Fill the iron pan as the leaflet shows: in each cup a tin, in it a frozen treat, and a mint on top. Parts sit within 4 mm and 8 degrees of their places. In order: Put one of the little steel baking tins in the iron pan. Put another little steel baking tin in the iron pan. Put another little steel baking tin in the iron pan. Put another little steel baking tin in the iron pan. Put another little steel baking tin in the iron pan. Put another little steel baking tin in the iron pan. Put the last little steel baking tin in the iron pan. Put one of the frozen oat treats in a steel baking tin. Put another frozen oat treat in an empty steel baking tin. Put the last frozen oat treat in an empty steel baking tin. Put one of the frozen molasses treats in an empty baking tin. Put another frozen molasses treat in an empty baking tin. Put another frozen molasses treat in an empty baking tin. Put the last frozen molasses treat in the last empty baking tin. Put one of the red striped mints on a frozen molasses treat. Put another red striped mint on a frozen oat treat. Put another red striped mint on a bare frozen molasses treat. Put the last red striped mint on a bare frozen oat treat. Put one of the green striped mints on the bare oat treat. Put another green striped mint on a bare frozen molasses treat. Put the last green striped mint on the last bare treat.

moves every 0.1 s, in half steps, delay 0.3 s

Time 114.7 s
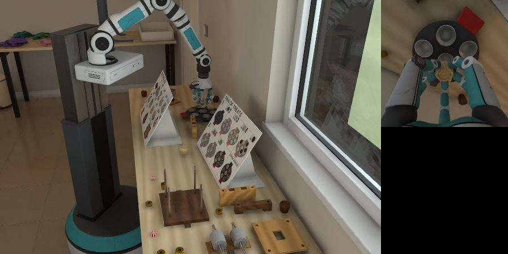C527 R519710737500600500515500599035t500474646i524492646m515520646r485521646l475492646e462565719

R494540503
R494538503
R496532501t500503499i495502498m497497498r503495498l505502498
R498520500t500501499i498501499m499499499r501498499l502501499
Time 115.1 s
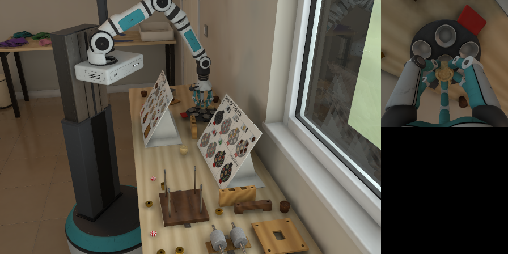C527 R519714737500600500515500599035t500474646i524492646m515520646r485521646l475492646e463568720

R498512498t500499500i501500500m500501500r500501500l499500500
R498504498
R498502498t500499500i501500500m501501500r500501500l499500500
Rt500499500r499501500l499500500
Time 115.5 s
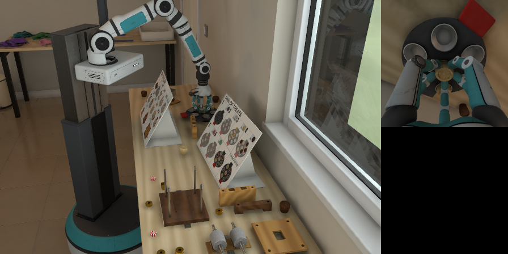C527 R519722738500600500515500599036t500474646i524492646m515521646r485521646l475492646e466573721

Rt500497500i503499500m502502500r498502500l497499500
Rl498499500
Rm501502500l498499500
R496496499t500499500i502499500m501502500r499501500
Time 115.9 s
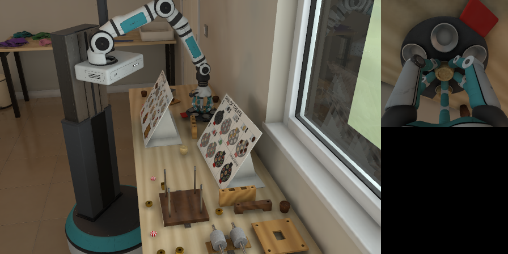C527 R519723738500600500515500599039t500472646i526492646m516522646r484523646l473491647e466574721

R495484497r499501500l499500500
R497470493t500498500i502499500m501502500r498502500l498500500
R495448474t500496500i504499500m502503500r497503500l496499500
R491434453
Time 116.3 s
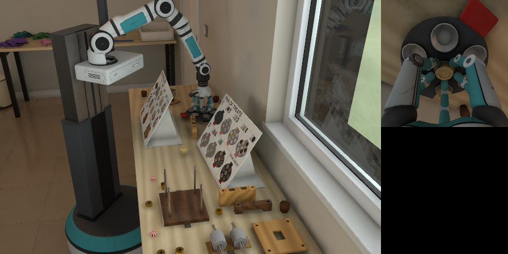C527 R519723738500600500515500599044t500470646i529491646m518524646r483524646l471490647e466574721

R487432429
R484442414500502500500
R486452403
R487460399500504500500
